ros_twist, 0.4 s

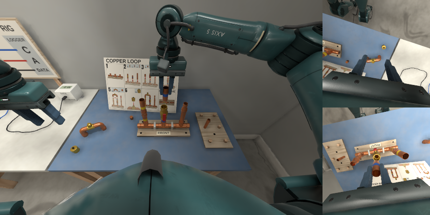R 438 -46 249, -2 3 -100, 2 100 3, 21. L 330 319 240, 1 1 -100, 0 100 1, 52. Base. Head -4 46. Camera 110 -6 501, 69 -5 -72, -7 -100 0

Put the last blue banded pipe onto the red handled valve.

right_twist: {linear: {x: 0.000, y: -0.001, z: -0.016}, angular: {x: 0.00, y: 0.00, z: 0.00}}
right_gripper: {position: 0.000}
left_twist: {linear: {x: 0.000, y: 0.000, z: 0.000}, angular: {x: 0.00, y: 0.00, z: 0.00}}
left_gripper: {position: 0.052}
cmd_vel: {linear: {x: 0.000, y: 0.000}, angular: {z: 0.000}}
head: {pan: 0.00, tilt: 0.00}
